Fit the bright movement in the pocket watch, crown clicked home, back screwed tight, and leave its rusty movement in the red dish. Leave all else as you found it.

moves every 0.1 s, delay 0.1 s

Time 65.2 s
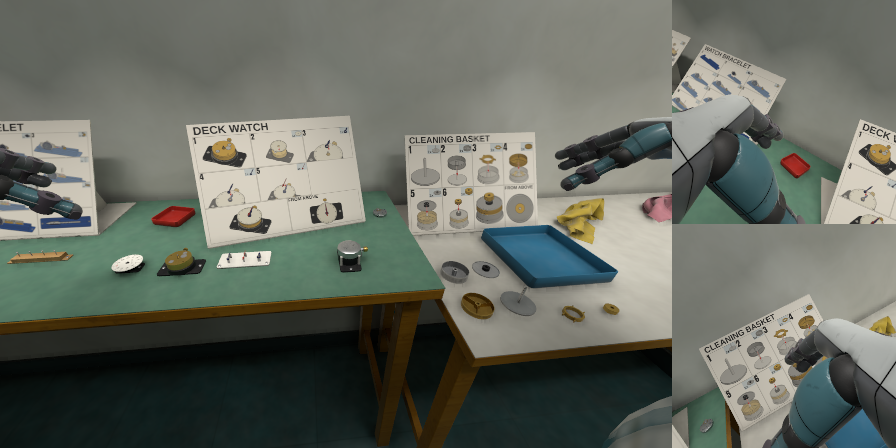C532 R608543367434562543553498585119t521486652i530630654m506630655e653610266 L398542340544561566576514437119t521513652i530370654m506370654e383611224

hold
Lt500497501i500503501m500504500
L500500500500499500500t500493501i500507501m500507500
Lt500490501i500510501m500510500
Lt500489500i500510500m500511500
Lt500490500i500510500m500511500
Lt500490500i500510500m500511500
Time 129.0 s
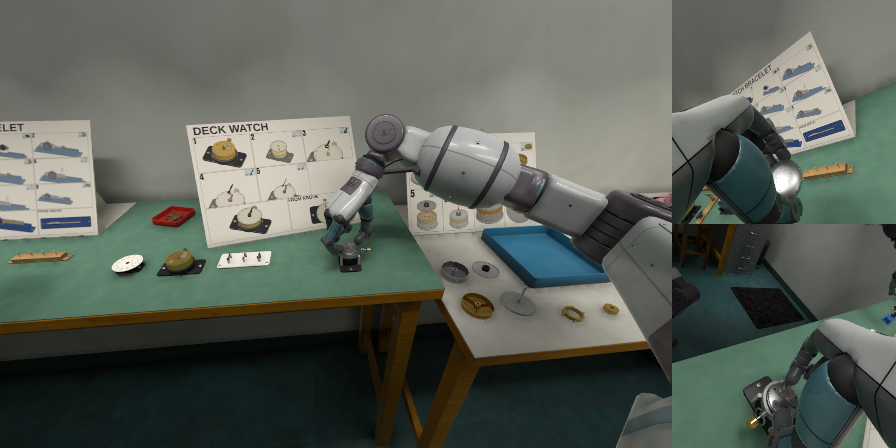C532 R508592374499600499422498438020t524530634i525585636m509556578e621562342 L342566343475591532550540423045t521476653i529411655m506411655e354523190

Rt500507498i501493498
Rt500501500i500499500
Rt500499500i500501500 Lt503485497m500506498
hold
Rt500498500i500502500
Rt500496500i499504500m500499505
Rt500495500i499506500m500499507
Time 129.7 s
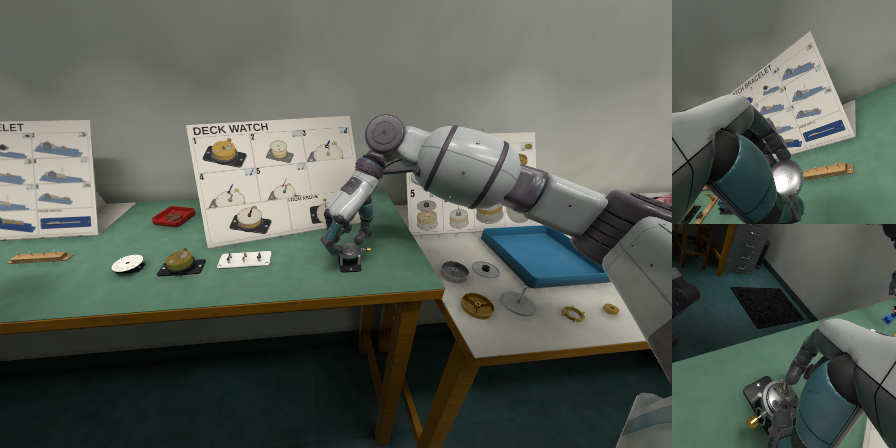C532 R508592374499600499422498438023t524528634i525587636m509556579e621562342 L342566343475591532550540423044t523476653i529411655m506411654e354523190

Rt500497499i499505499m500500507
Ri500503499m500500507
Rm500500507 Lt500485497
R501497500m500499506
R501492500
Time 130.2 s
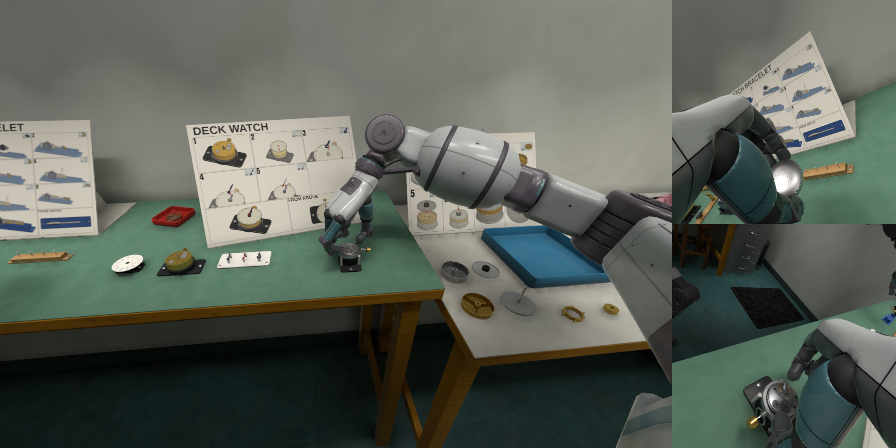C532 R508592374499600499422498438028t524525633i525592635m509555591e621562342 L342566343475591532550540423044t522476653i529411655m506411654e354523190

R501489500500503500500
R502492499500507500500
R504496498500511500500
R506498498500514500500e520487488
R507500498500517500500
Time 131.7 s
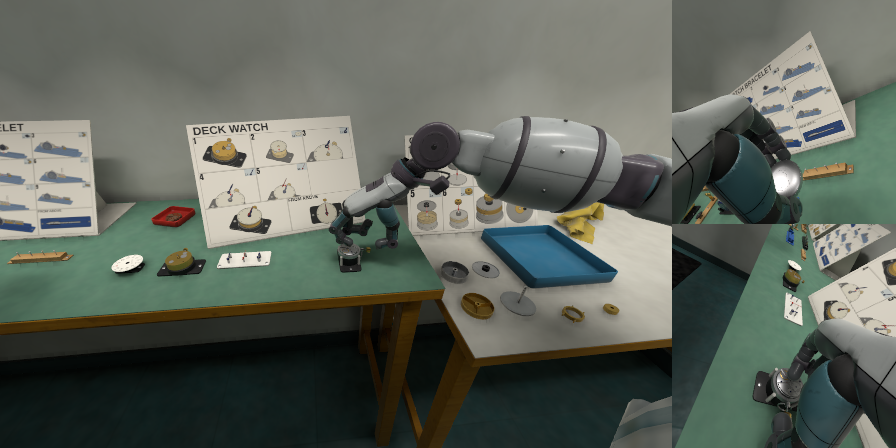C532 R518589371500600500402500521028t524525633i525592635m509554593e646544322 L342566343475591532550540423045t521477653i529411655m506411654e354523190

R508501498500519500500
R508501498501520500500
R507501497501520500500
R507500497500519500500
R507500498500519500500
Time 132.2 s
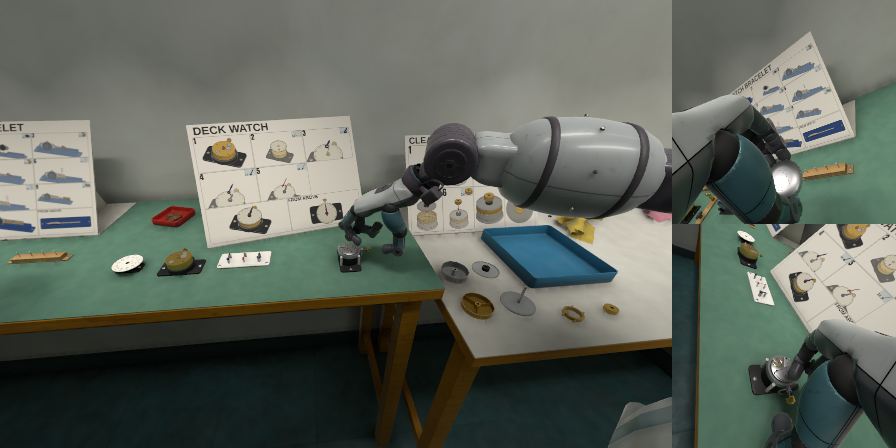C532 R522590370499600499416500555028t524525633i525592635m509554593e651538316 L342566343475591532550540423045t520477653i529411655m506411654e354523190

R508501498501520500500
R508501497501520499500 Lt502485497
R508501497500520499500
R507501498500520499500
R507502498500519499500
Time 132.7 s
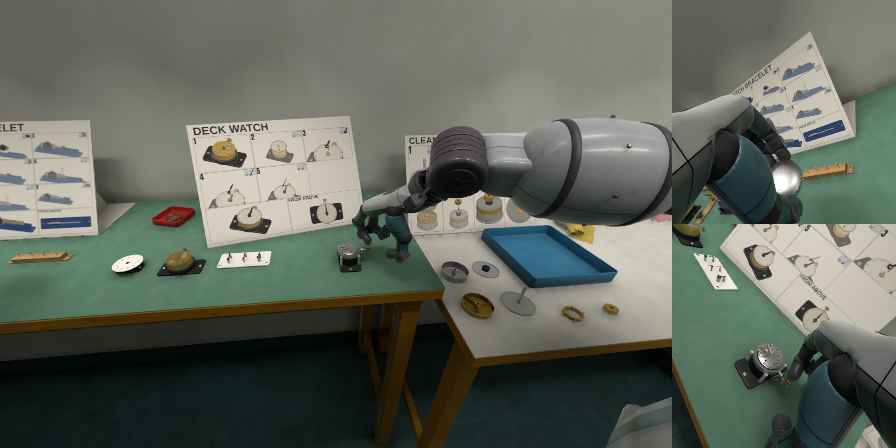C532 R526590369500600500442500582028t524525633i525592635m509554593e653537314 L342566343475591532550540423044t521477653i529411655m506411654e354523190

R506503498501517500500
R505507498501515500500
R504512498500511499500
R501514499500506499500
R496512499500502499500
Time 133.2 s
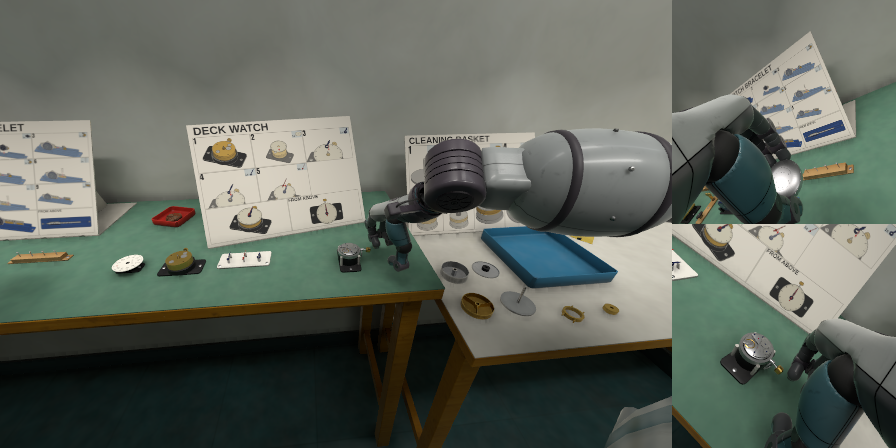C532 R528595368500600500463500593028t524525633i525592635m509554593e652538315 L342566343475591532550540423044t521477653i529411655m506411654e354523190

R493507499
R492502499
R493499499500500500500
R493499499
R494500499
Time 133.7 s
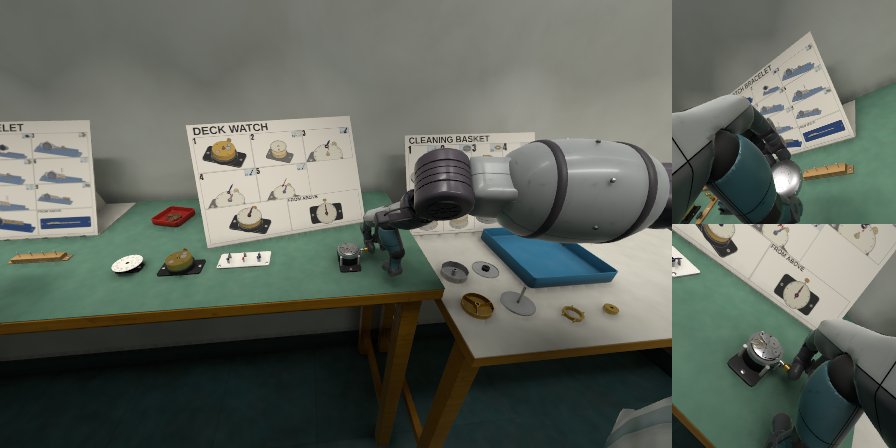C532 R525596368500600500464500593028t524525633i525592635m509554593e649542319 L342566343475591532550540423044t521477653i529411655m506411654e353523190

R494500499
R494500499
L499501500
R496500498
R499500498i500501501
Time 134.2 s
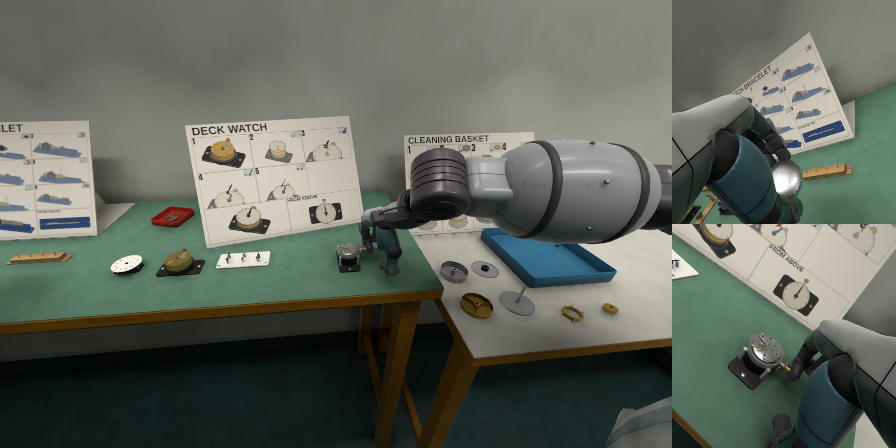C532 R524596368500600500465500594027t524525633i525591635m509554593e648543320 L342566343475591532550540423044t521477653i529411655m506411654e353523190

R502498499
R506495500
R508488501
R506479501
R503480500i500500499
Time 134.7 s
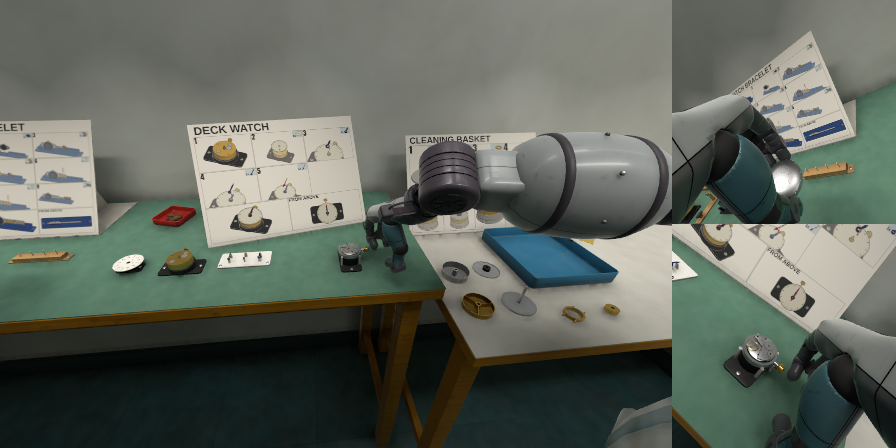C532 R527591368500600500464500593028t524525633i525592636m509554593e651539317 L342566343475591532550540423044t521477653i529411655m506411654e354523190

R501490500
hold
hold
R508488503503500500500e506495491 L514501503500499499500e500495505
R517476506507500500500e513486481 L529502505500499498500
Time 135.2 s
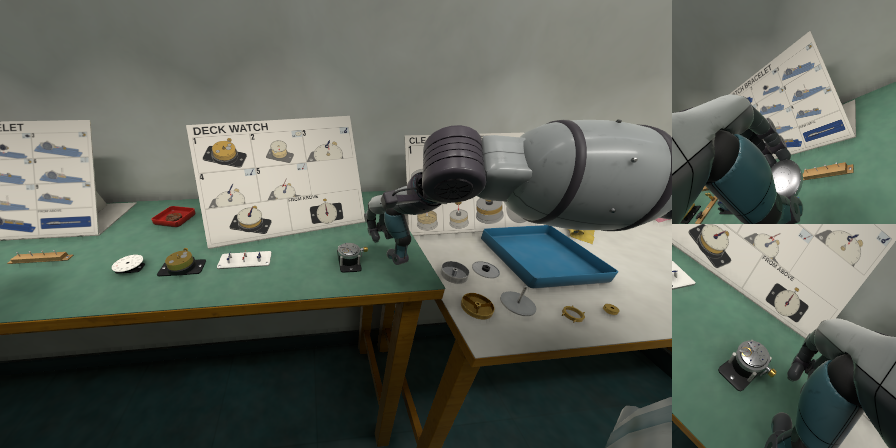C532 R529587368500600502464499593028t524525633i525592635m509554593e652538315 L345567343476592532550540423044t521477653i529411655m506411654e354522190

R530471510512500501500e525472462 L542502506501498497500
R541475513515500501500e529465448 L548503507501497497500
R547478516514500501500 L552504509501497496500
R549483518510500500500 L553504510501497496500
R550489520506500499500 L553505510501497496500e506497528
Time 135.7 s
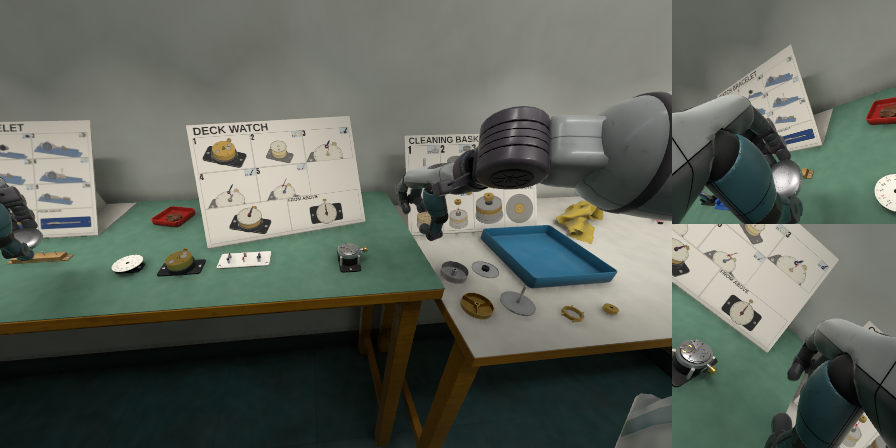C532 R549574377499597524464478590028t524525633i525592635m509554593e664522291 L369568348480592533557538427044t521477653i529411655m506411654e355522201

R551493521503500498500e512479457 L553506511501498496500e508496530
R552493522502501498500e508483463 L553504510501498496500e509496532
R551492521502501498500e505486469 L553504509500497495500e510498534
R546489520502501498500e504486474 L553502510500497495500e512497535
R541489517502500498500e502489479 L553502510500497496500e514497537
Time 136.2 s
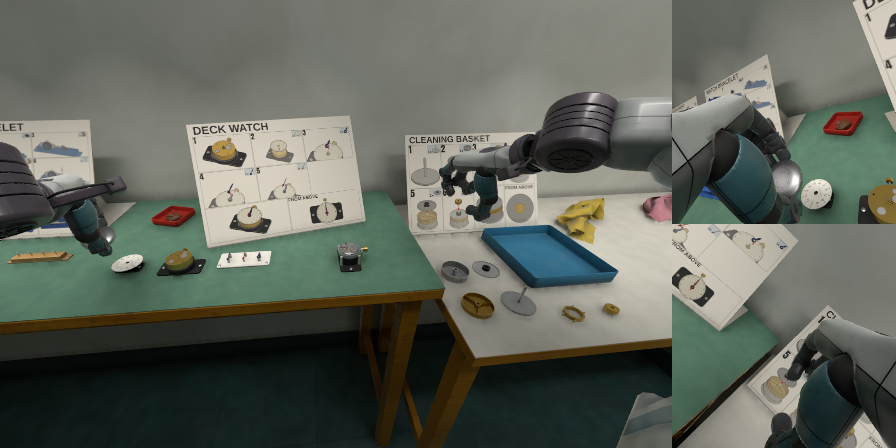C532 R576569388504596528463475590028t524525633i525592635m509554593e669512272 L398570353486593534563535431044t521476653i529411655m506411654e360521218

R533490514502500498500e501492485 L553502510501497496500e516497538
R525492510e500494490 L553502510501497496500e518497538
R514496505501501499500e500497495 L553502509500497496500e520498539
L553502509500498496500e521498538
L553501510501498496500e523498538
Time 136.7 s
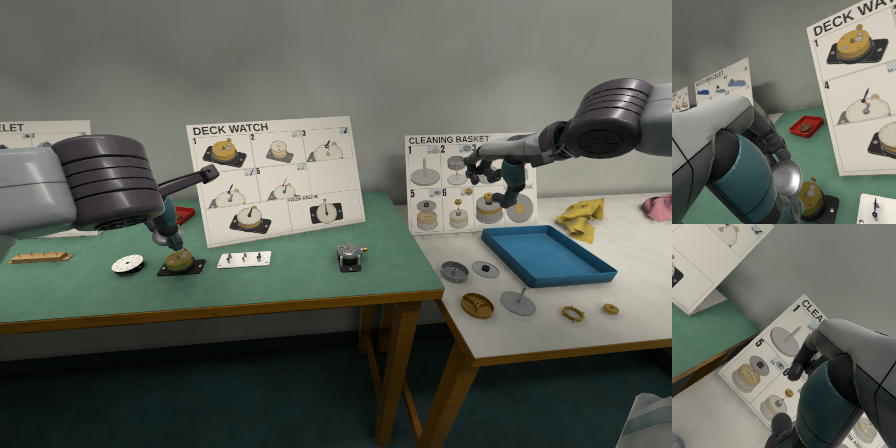C532 R587566393506595530463474589028t524525633i525592635m509554593e669509267 L427571358491593535569531435044t521477653i529411655m506411654e370519238

L553502510501497495500e527500540
L554502510500497496500e528502540
L554502510499497496500e532500540
L553502510497497496500e535500540
R500500500 L553504510496497497500e538501540
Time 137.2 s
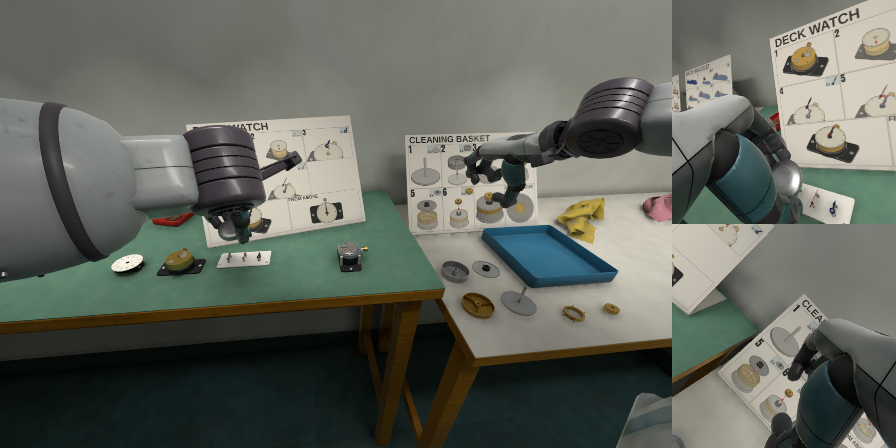C532 R587566393506595530463474589028t524525633i525592635m509554593e669509267 L455572364496594534575525439044t521476653i529411655m506411654e385520260

L553505510494497498500e542500540
L553507511492497498500e546500539
L553508511490497499500e548503537
L553508511489497499500e551503535
L553508512489496499500e553503532
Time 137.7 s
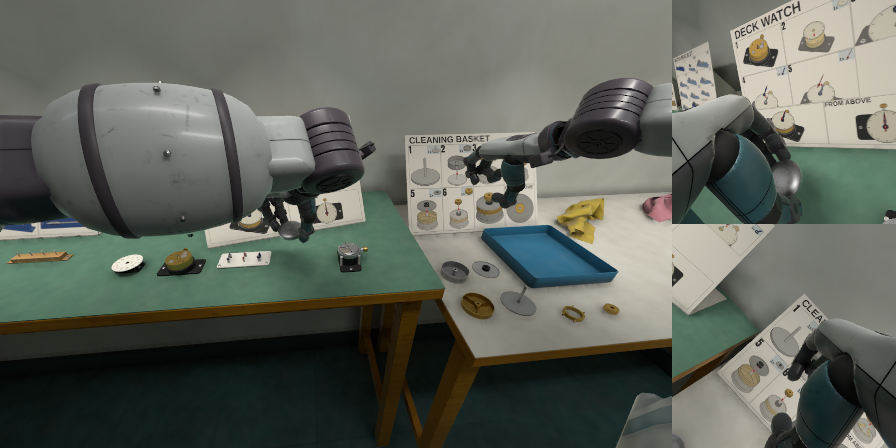C532 R587566393506595530463474589028t524525633i525592635m509554593e669509267 L484576369498598518579513441044t521476653i529411655m506411654e410521280

L552508512490496500500e557503530
L549508510491497500500e553506525
L543507508492498500500e546506519
L530511506494498500500e534508513
L518513504497499500500e521508508
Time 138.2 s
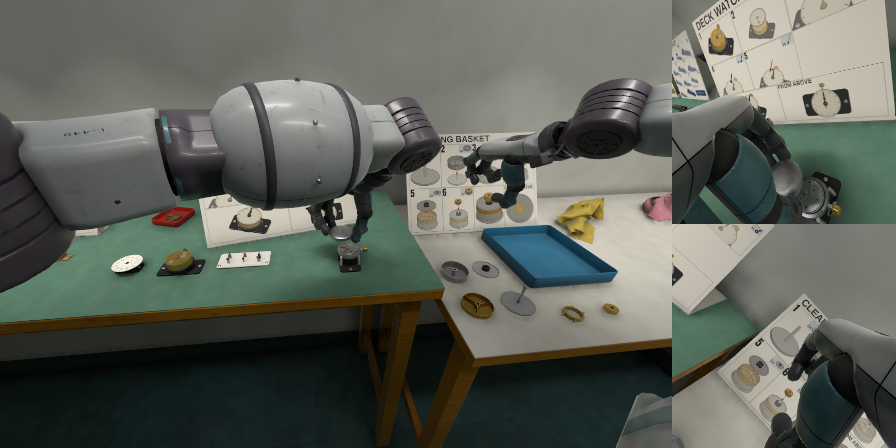C532 R587566393506595530463474589028t524525633i525592635m509554593e669509267 L507581373498600502583503444044t521477653i529411655m506411654e436524292

L508512502e509507504
L502510500500500499500e500507501
L499505500e500503501
hold
L500500500
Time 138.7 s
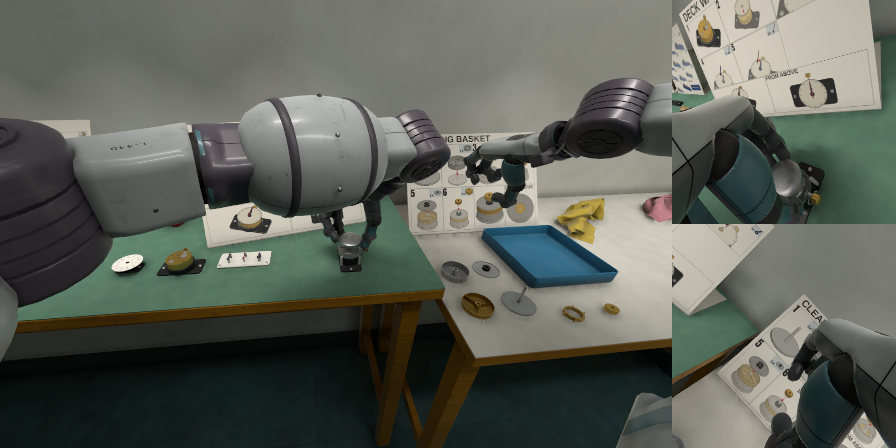C532 R587566393506595530463474589028t524525633i525592635m509554593e669509267 L509585374498600501583502444044t521476653i529411655m506411654e438526293

hold
hold
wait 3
L501500501
hold
L500500500
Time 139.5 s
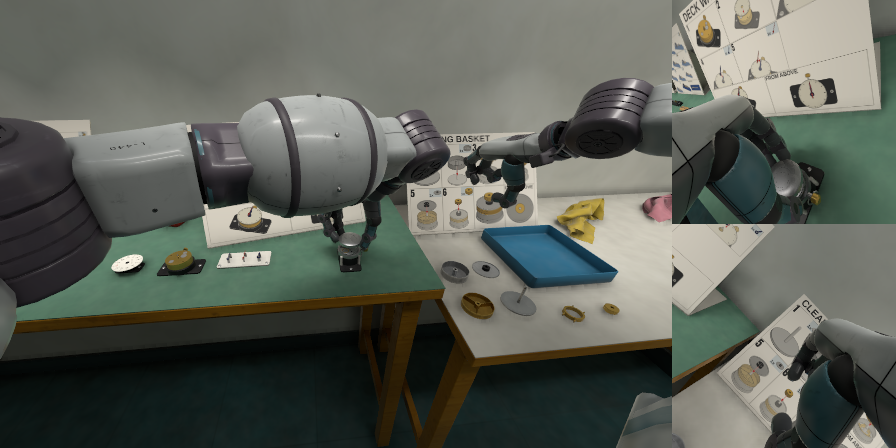C532 R587566393506595530463474589028t524525633i525592635m509554593e669509267 L510585374499600501583502444044t521476653i529411655m506411654e438526293

hold
L500501500
L500505500
L499508500
L499509500
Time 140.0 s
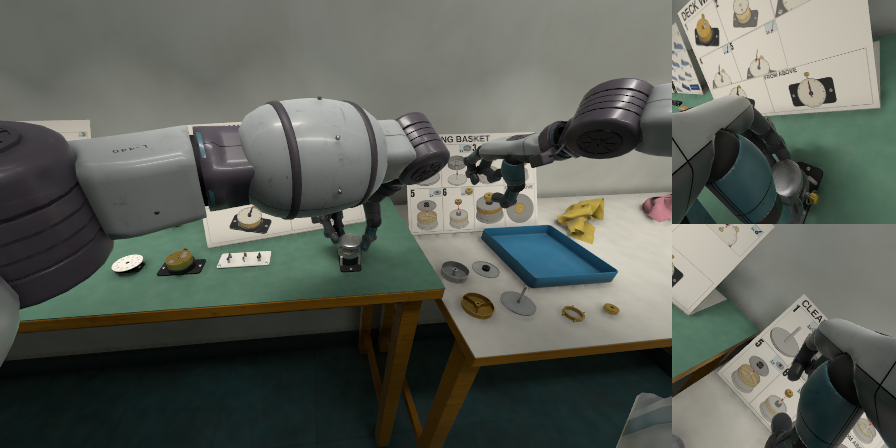C532 R587566393506595530463474589028t524525633i525592635m509554593e669509267 L509587374499600501583502444044t521476653i529411655m506411654e438527294

L499508500
L500506499
L500504500
L500503500
L500502500500511500500
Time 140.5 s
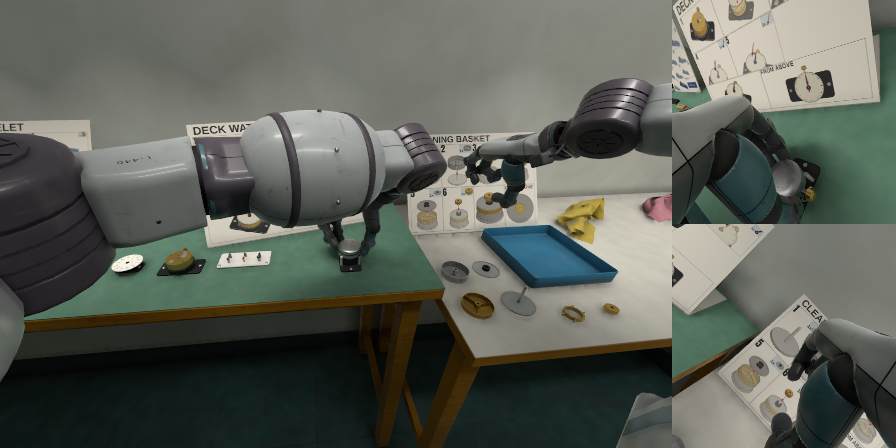C532 R587566393506595530463474589028t524525633i525592635m509554593e669509267 L509590374499600501583502444044t522476653i529412654m506411655e438529294

L501501499500532500500e469493489
L501500498500548500500
L500500498500553499500e448502479
L500500498500553499500t499486498i499510498m502508498
L499500498500551499500e456511479
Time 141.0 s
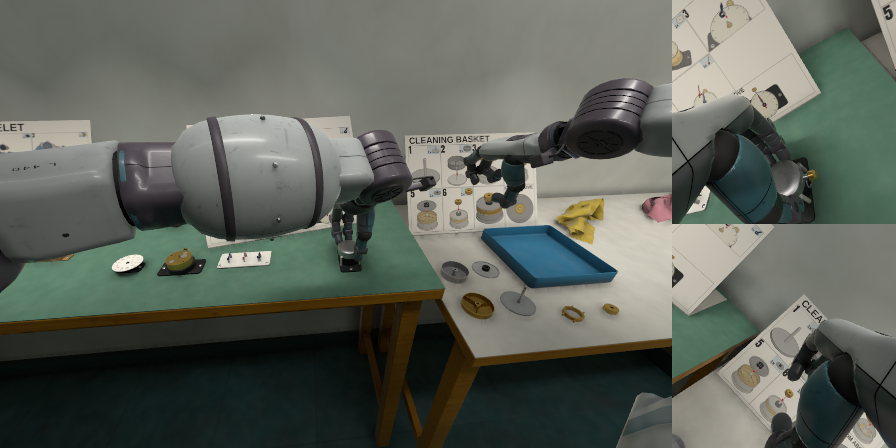C532 R587566393506595530463474589028t524525633i525592635m509554593e669509267 L510591373498600501519501402044t523476653i529411654m506411655e417529285

L499500498500547498500e465504481
L499499498500542498500
L498500498500539498500
L498500499500531498500e486516493
L498500500500516498500
